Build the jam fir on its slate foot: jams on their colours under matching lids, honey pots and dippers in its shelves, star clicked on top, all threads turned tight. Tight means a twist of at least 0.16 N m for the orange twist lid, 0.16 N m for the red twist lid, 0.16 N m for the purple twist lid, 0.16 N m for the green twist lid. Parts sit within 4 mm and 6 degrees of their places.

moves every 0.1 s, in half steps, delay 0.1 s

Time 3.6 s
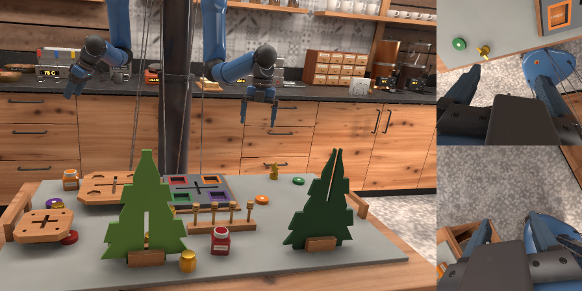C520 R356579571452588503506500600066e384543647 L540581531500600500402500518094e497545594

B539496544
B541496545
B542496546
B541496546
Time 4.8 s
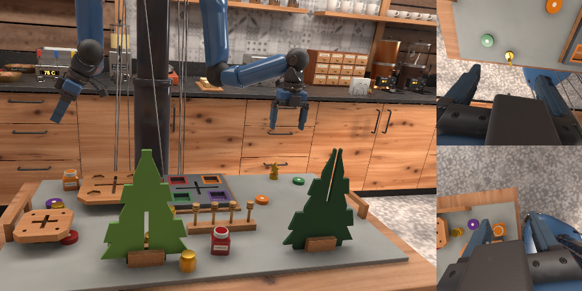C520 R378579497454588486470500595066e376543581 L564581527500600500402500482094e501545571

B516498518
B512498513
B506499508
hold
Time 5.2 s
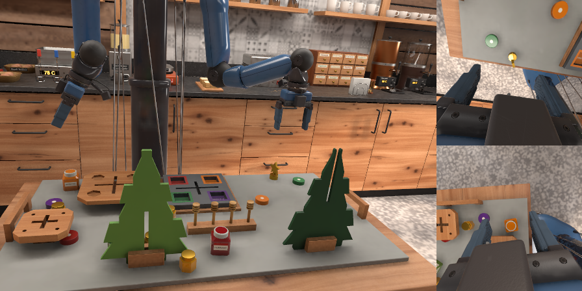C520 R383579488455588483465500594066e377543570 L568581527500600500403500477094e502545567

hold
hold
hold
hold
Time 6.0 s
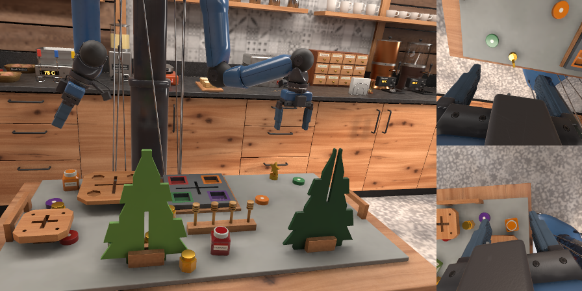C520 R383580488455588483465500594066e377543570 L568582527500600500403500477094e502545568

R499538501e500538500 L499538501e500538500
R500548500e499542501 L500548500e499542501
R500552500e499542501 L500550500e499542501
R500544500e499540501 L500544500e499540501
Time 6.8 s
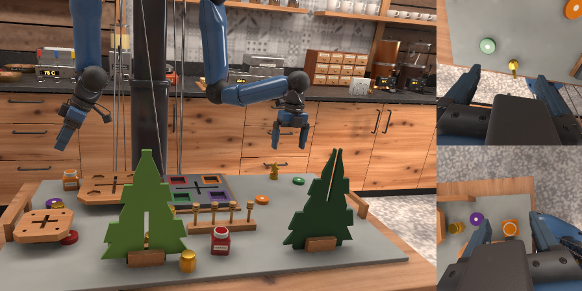C520 R383598488455588483465500594066e377559570 L568600527500600500403500477094e502561568

R500538500e500540500 L500540500e500540500
R500538500e500540500 L500540500e500540500
R500534500e501540499 L500534500e501540499
R500524500e500540497 L500522500e504538498
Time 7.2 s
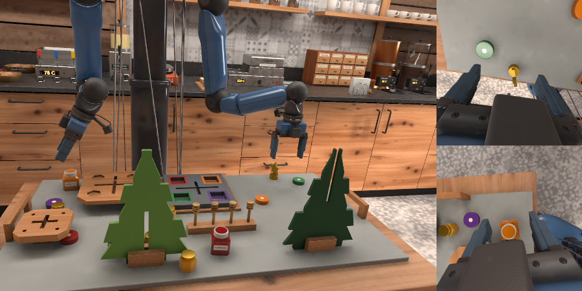C520 R383608488455588483465500594066e377570570 L568610527500600500403500477094e502572568

R500510500 L500510500
hold
hold
hold
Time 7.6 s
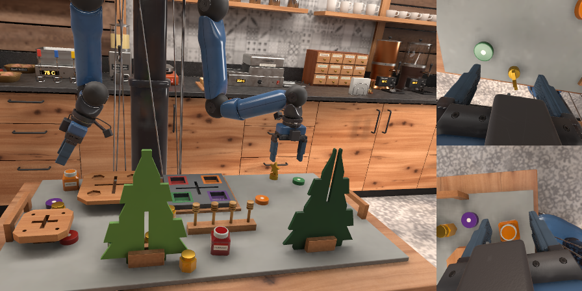C520 R383609488455588483465500594066e377573570 L568611527500600500403500477094e502575567

hold
R528512505 L508496471497490497472
R554522510 L515492437496480493500
R557524510 L523488406493468490500
R547520511 L526486385490458490500
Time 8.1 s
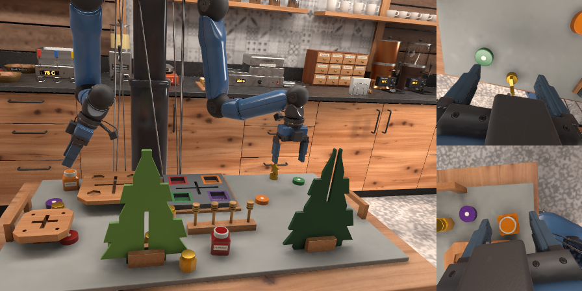C520 R391612490455588483465500594066e376573566 L570610518504600498406503467094e507574563

R527510509 L528484378487454490500
R509504503500500500500 L526482376484454491500
L525484378481454491500
L523488385481454491500
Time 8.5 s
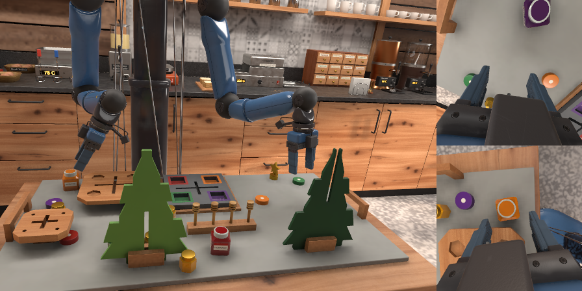C520 R396614491455588483465500594066e375574565 L575607495511599492420504440066e513570553

L521504410484464493500
L518522437490476496500
L515536467494488497500
L510538487
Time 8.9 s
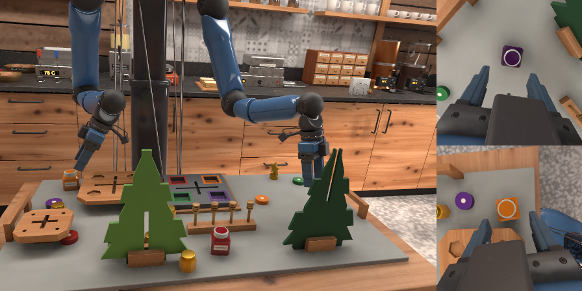C520 R395614491455588483465500594066e375574565 L580609473520597486441501420066e518565542

L504526498
hold
L501500501
hold
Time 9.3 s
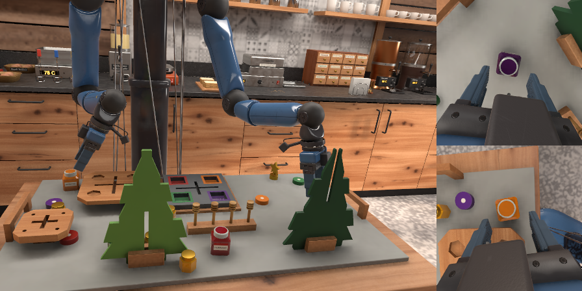C520 R395614491455588483465500594066e375574565 L581613473520597486441500419066e518565542

L500504500
L504522498
L510542495
L511550494
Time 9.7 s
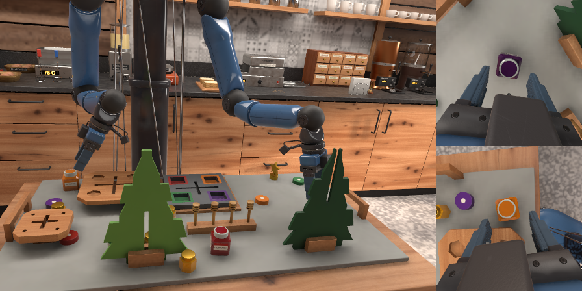C520 R395614491455588483465500594066e375574565 L582618472520597486441500419066e519565542

L511550494
L510540495
L507526496
L501514499
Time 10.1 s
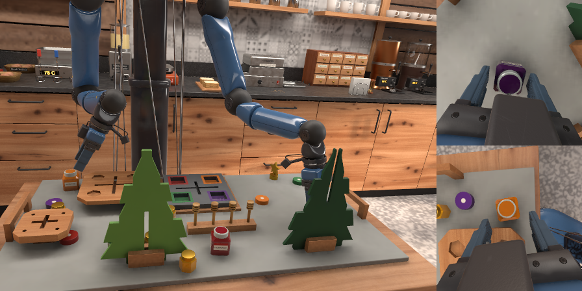C520 R395614491455588483465500594066e375574565 L584627471520597486441500419066e521564540

L500504500
hold
L500498500
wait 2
L500500500500500500460
L500500500500500500460
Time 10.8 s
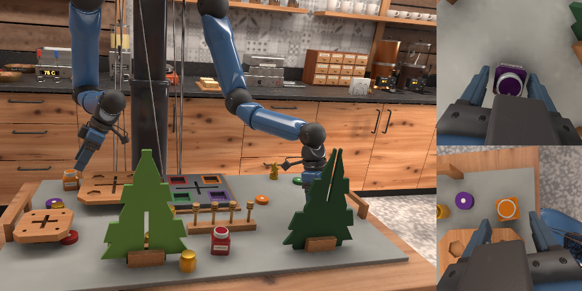C520 R395614491455588483465500594066e375574565 L584628471520597486441500419066e521564540

L500498500500500500460
hold
L500500500500500500460
L500500500500500500490
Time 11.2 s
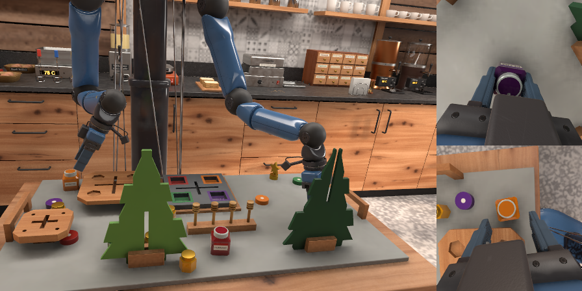C520 R395614491455588483465500594066e375574565 L584628471520597486441500419045e521564540

L500486500500500500490
L500462500500500500490
L496444502
L484436502500502500500
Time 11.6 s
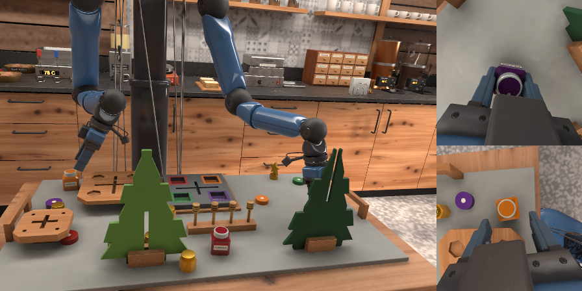C520 R396614491455588483465500594066e375574565 L584621471520597485441500419045e520564540

L458448504501508501500
L424468508501518501500
L398484511501524501500
L383490513501528501500
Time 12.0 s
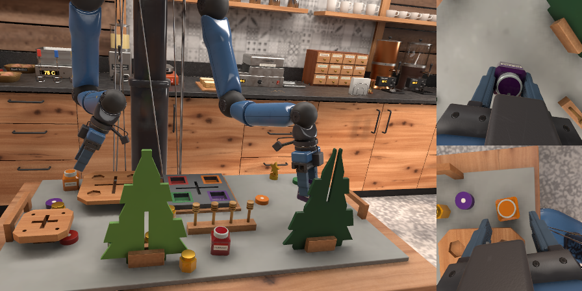C520 R396614491455588483465500594066e375574565 L569613472518597484432500427045e512569546

L376494515501530501500
L375496516501532501500
L375496519501532501500
L375496519500534500500
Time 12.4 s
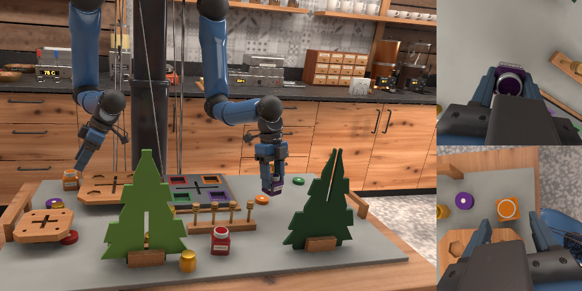C520 R395614491455588483465500594066e375574565 L542612476513597481417501445045e500574557

L375498519499536501500
L377498519499536501500
L392506519497534500500
L414518515497528500500
